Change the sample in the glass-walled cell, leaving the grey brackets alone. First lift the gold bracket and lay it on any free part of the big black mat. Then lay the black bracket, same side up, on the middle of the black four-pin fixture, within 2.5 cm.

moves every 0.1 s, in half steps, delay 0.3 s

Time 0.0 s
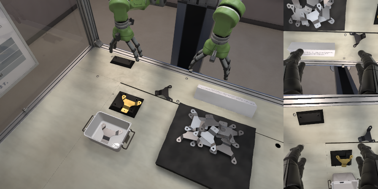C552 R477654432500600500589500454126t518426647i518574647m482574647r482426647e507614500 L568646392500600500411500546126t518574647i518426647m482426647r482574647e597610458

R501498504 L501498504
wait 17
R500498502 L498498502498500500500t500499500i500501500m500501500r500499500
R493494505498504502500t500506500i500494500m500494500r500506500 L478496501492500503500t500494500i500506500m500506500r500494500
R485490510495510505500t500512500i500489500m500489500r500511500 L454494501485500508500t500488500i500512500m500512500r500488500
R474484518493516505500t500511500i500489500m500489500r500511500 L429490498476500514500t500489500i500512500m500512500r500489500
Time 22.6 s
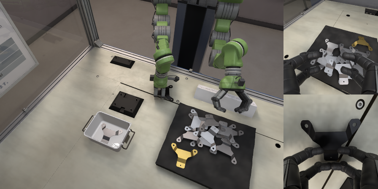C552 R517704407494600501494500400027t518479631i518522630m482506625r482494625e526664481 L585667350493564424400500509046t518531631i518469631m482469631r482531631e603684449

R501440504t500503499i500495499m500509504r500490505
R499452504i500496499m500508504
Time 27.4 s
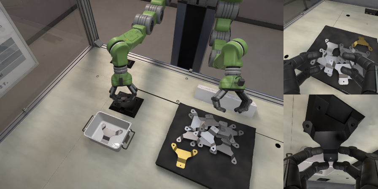C552 R474684380503590457600500506029t518478631i518522631m482511627r482488628e501644477 L585667350493564424400500509046t518531631i518469631m482469631r482531631e603684448

R502534500
R502536500
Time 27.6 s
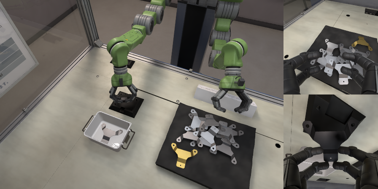C552 R474685380503590457600500506029t518478631i518522631m482511627r482488628e501644477 L585667350493564424400500509046t518531631i518469631m482469631r482531631e603684448

R502534500
R502528498
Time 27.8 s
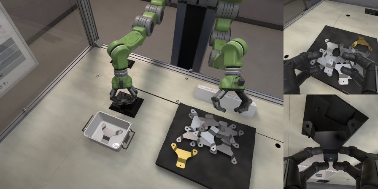C552 R474689379503591458600500506029t518478631i518522631m482511627r482488628e501646477 L585667350493564424400500509046t518531631i518469631m482469631r482531631e603684448

R502524500
R502516500
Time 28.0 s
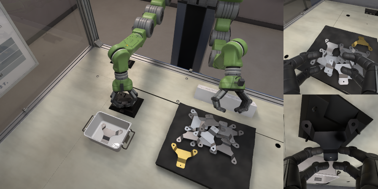C552 R475693379503591458600500506029t518478631i518522631m482511627r482488628e501648477 L585667350493564424400500509046t518531631i518469631m482469631r482531631e603684448

R500512502
hold
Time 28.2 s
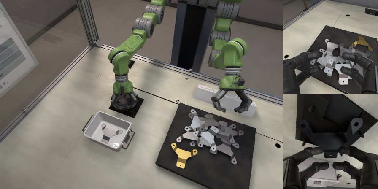C552 R475696378503591458600500506029t518478631i518522631m482511627r482488628e501649476 L585667350493564424400500509046t518531631i518469631m482469631r482531631e603684448

hold
hold
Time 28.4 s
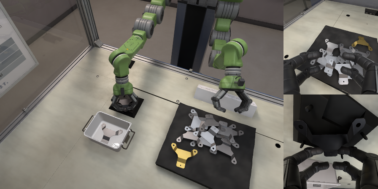C552 R475698377503591458600500506029t518478631i518522631m482511627r482488628e501649476 L585667350493564424400500509046t518531631i518469631m482469631r482531631e603684448

Rt500503499i500495498
Rt500501500i500499500
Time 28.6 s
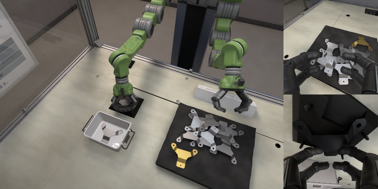C552 R475698377503590458600500506029t518478631i518522631m482511627r482488628e501649476 L585667350493564424400500509046t518531631i518469631m482469631r482531631e603684448

Rt500499500i500501500m500501500r500499500
Rt500498500i500501500m500502500r500498500
Rt500498499i500502499m500503500r500497500
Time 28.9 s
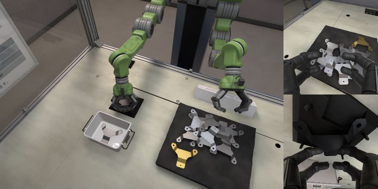C552 R475698377503590457600500506029t518477631i518522631m482511627r482488628e501649476 L585667350493564424400500509046t518531631i518469631m482469631r482531631e603684448

Rt500497499i500502499m500504500r500496500
Rt500492501i500508500m500513502r500487502
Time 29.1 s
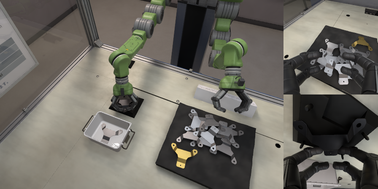C552 R475698377503590457600500506031t518476631i518524631m482512627r482488628e501649476 L585667350493564424400500509046t518531631i518469631m482469631r482531631e603684448

Rt500496500i500506500m500513502r500487502
Ri500503500m500511502r500489502
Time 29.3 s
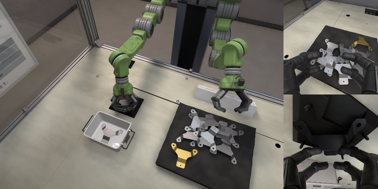C552 R475698377503590458600500506034t518475631i518525630m482513627r482486628e501649476 L585667350493564424400500509046t518531631i518469631m482469631r482531631e603684448

Ri500499500m500506502
R501494506t500501500r500497501
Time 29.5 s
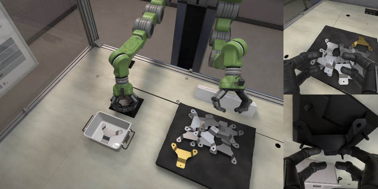C552 R475698377503590457600500506038t518473631i518527630m482517627r482483628e501649476 L585667350493564424400500509046t518531631i518469631m482469631r482531631e603684448

R503482506t500498502m500499501r500501500
R503462508t500505498i500490497m500492497r500508497e500490498 Le499494504
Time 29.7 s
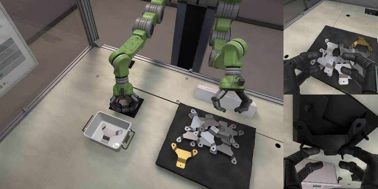C552 R475698377503590458600500506044t518470631i518530630m482526629r482474630e501649476 L585667350493564424400500509046t518531631i518469631m482469631r482531631e603684448

R503444508t500501499i500499500m500501500r500499500
R500428516m500503501r500497501
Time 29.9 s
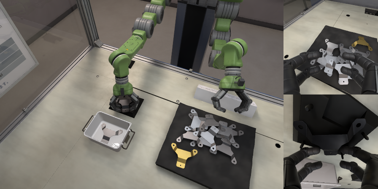C552 R474697377503591458600500506042t518471631i518529630m482528630r482472630e501649476 L585667350493564424400500509046t518531631i518469631m482469631r482531631e603684448

R498418531
R495426551
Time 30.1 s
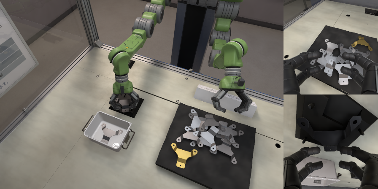C552 R475693378503590458600500506036t518472630i518525629m482524629r482476629e501648476 L585667350493564424400500509046t518531631i518469631m482469631r482531631e603684449

R490444572
R487464589i500501500
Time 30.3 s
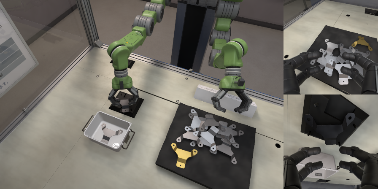C552 R475687378502590457600500506038t518472630i518526630m482526630r482474630e501645476 L585667350493564424400500510046t518531631i518469631m482469631r482531631e603684449

R484474597
R485480591
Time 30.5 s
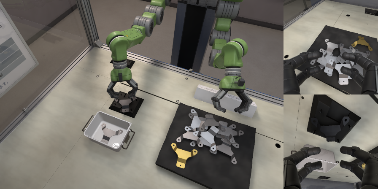C552 R474678384502590457600500505040t518471630i518528630m482528631r482472630e500647478 L585667350492564424400500510046t518531631i518469631m482469631r482531631e603684449

R487482581
R491486564
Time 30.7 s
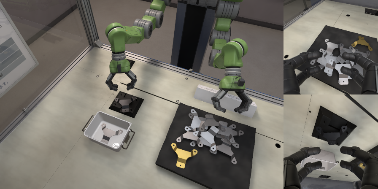C552 R472674394502590456600500505041t518471630i518528630m482528631r482472630e499654482 L585667350492564424400500510046t518531631i518469631m482469631r482531631e603684449

R493490548
R496494531
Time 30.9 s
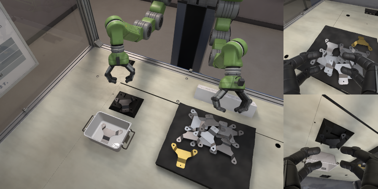C552 R471672403502590456600500505041t518471630i518528630m482528631r482472630e498659486 L585667351493564424400500510046t518531631i518469631m482469631r482531631e603684449

hold
R499498506
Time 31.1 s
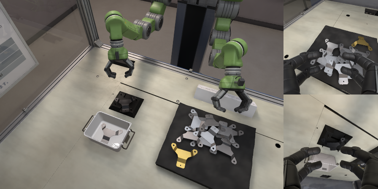C552 R470671409502590456600500505041t518471630i518528630m482528631r482472630e498661490 L585667351493564424400500510046t518531631i518469631m482469631r482531631e603683449

hold
hold
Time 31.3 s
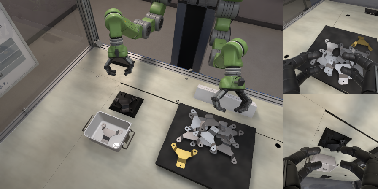C552 R470670411502590457600500505041t518471630i518528630m482528631r482472630e497661492 L585667351493564424400500510046t518531631i518469631m482469631r482531631e603684449

hold
hold
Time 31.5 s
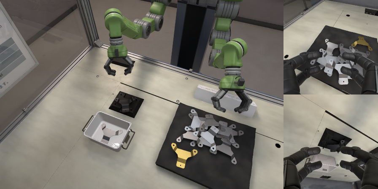C552 R469670411503590457600500506041t518471630i518528630m482528631r482472630e497661492 L585667350493564424400500510046t518531631i518469631m482469631r482531631e603684449

R500498500
hold
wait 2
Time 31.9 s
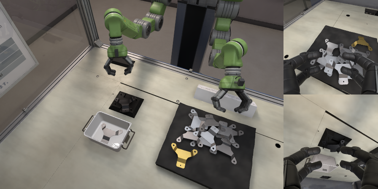C552 R469670411503590457600500506041t518471630i518528630m482528631r482472630e497660492 L585667350493564424400500510046t518531631i518469631m482469631r482531631e603684449

hold
hold
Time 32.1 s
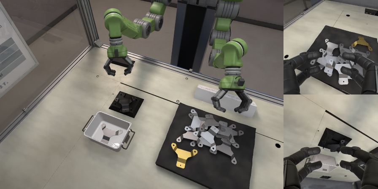C552 R469670411503590457600500506041t518471630i518528630m482528631r482472630e497660492 L585667350493564424400500509046t518531631i518469631m482469631r482531631e603684449

hold
hold
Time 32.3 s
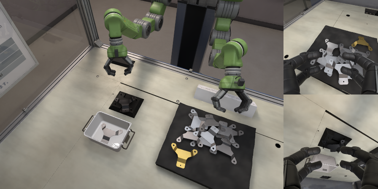C552 R469670411503590457600500506041t518471630i518528630m482528631r482472630e497660492 L585667350493564424400500509046t518531631i518469631m482469631r482531631e603684449

hold
hold
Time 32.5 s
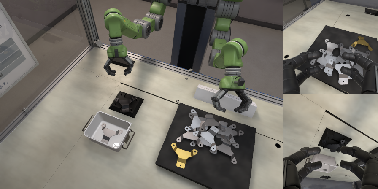C552 R469670411503590457600500506041t518471630i518528630m482528631r482472630e497660492 L585667350493564424400500509046t518531631i518469631m482469631r482531631e603684449

hold
hold
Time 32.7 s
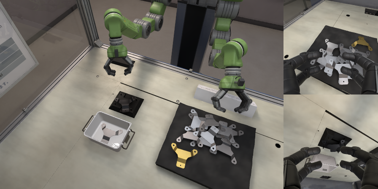C552 R469670411503590457600500506041t518471630i518528630m482528631r482472630e497660492 L585667350493564424400500509046t518531631i518469631m482469631r482531631e603684449

done
